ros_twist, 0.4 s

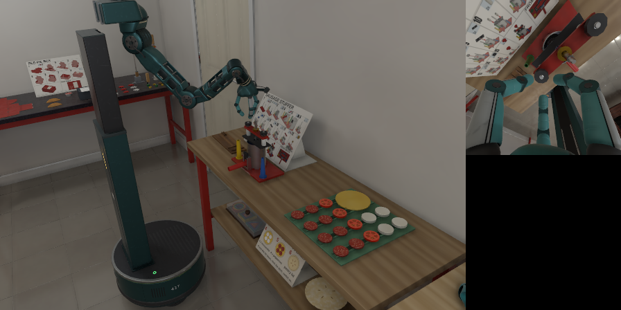R 476 -290 266, 0 0 -100, -97 -24 0, 40, tips 0 -28 152, 25 14 152, -24 14 152. Base. Camera -345 -1714 906, 40 79 -46, 88 -48 -5

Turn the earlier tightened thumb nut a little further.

twist: {linear: {x: 0.007, y: 0.008, z: -0.046}, angular: {x: -0.01, y: 0.01, z: 0.03}}
gripper: {position: 0.039}
thumb: {thumb_x: 0.000, thumb_y: 0.000, thumb_z: 0.000}
index: {index_x: 0.000, index_y: 0.000, index_z: 0.000}
middle: {middle_x: 0.000, middle_y: 0.000, middle_z: 0.000}
cmd_vel: {linear: {x: 0.000, y: 0.000}, angular: {z: 0.000}}
